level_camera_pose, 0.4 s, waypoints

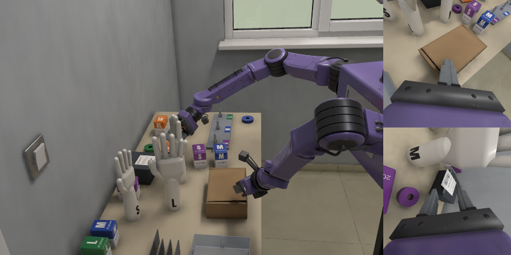R -128 771 1337, -63 50 -60, -36 -87 -35, 46. L 101 783 1030, -45 66 60, 80 0 60, 0. Base. Camera 896, -3 47 88, 100 6 0
R468693584437550440464413465046 L525696507455566560580500560000 B500500500

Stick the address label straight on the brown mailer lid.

R466695582437550440464413466046 L529702523464568563587500550000
